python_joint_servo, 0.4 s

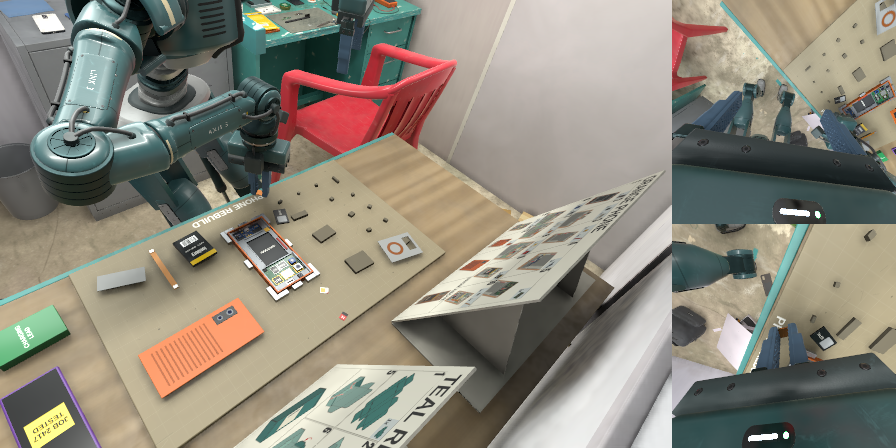R joints 58 69 -73 137 73 -89 -28, 299 -244 39, 0 0 -100, 100 8 0, 13. L joints 111 6 -86 83 -70 98 -101, 414 -47 273, 0 0 -100, 0 -100 0, 110. Torso joints 405. Base. Camera 543 -834 614, -9 69 -72, 96 25 12
right.servo_j([1.021, 1.206, -1.281, 2.391, 1.278, -1.556, -0.492])
right.gripper.move(0.013)
left.servo_j([1.939, 0.098, -1.507, 1.441, -1.218, 1.711, -1.761])
left.gripper.move(0.110)
torso.move(0.405)
base.move(0.000, 0.000, 0.000)

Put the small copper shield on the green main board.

right.servo_j([1.027, 1.348, -1.212, 2.180, 1.383, -1.501, -0.544])
right.gripper.move(0.009)
left.servo_j([1.938, 0.098, -1.508, 1.440, -1.218, 1.711, -1.762])
